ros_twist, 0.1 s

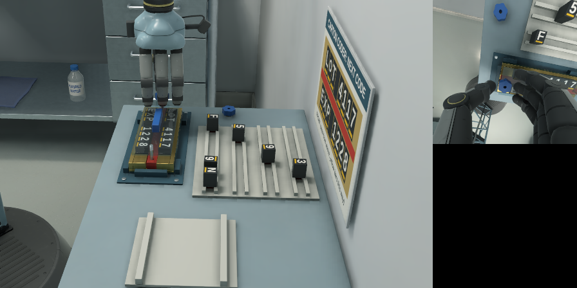R 554 283 76, 0 0 -100, 73 -68 1, 36, tips 0 -31 176, 30 28 178, 0 29 178, -30 29 178. Base. Camera 1296 -446 572, -54 66 -52, 77 64 2

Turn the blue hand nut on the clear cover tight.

twist: {linear: {x: 0.000, y: 0.000, z: 0.000}, angular: {x: 0.00, y: 0.00, z: -0.19}}
gripper: {position: 0.025}
thumb: {thumb_x: 0.000, thumb_y: 0.011, thumb_z: 0.000}
index: {index_x: 0.000, index_y: -0.010, index_z: 0.000}
middle: {middle_x: 0.000, middle_y: -0.011, middle_z: 0.000}
ring: {ring_x: 0.000, ring_y: -0.010, ring_z: 0.000}
cmd_vel: {linear: {x: 0.000, y: 0.000}, angular: {z: 0.00}}
